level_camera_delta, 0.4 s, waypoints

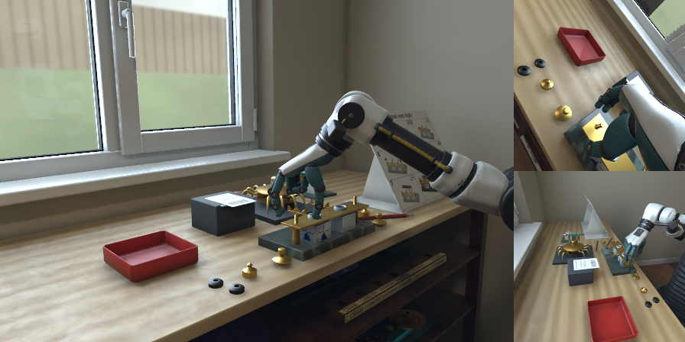R 78 221 780, -1 100 0, -94 -1 35, 57, tips 15 12 124, 24 84 125, 6 85 125, -10 40 65, -22 40 59. Base. Camera 317, 0 18 98, 100 2 0

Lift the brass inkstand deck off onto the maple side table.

R578489588500553499505t500496500i500502500m500501501r500500501l501499501 B500500500
